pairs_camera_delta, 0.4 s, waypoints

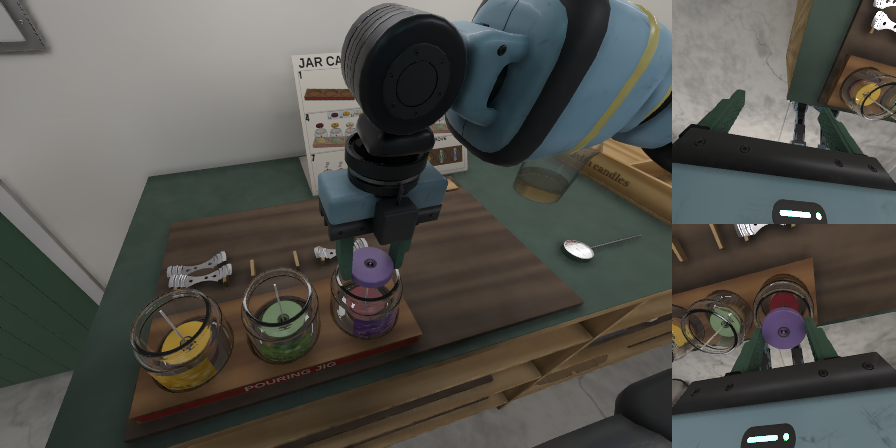R 42 46 336, 0 74 67, 96 -18 20, 53. L -366 92 214, -1 74 67, 96 -18 20, 98. Base. Head -16 42. Camera 404, 0 -74 -68

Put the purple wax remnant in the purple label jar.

R: position x=+0 y=+10 z=+9 rotation rx=+0.1 ry=+0.0 rz=-0.2 grip=-12 | L: position x=+0 y=+0 z=+0 rotation rx=+0.2 ry=+0.4 rz=+0.1 | base forward=+0 left=+0 turn_left=+0.0 | head pan=+0.2 tilt=-0.1
